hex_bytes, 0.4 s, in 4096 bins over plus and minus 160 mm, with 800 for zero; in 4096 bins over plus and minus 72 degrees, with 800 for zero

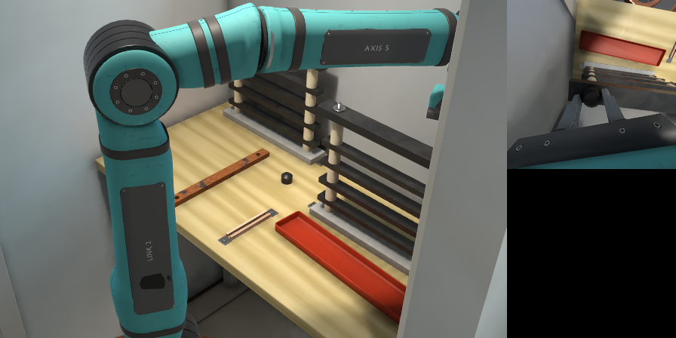R 359 647 972, 0 100 0, -90 0 43, 38. Camera 945, 0 57 82, 100 0 0

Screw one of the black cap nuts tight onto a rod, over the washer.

7FD8047F380180431AC11
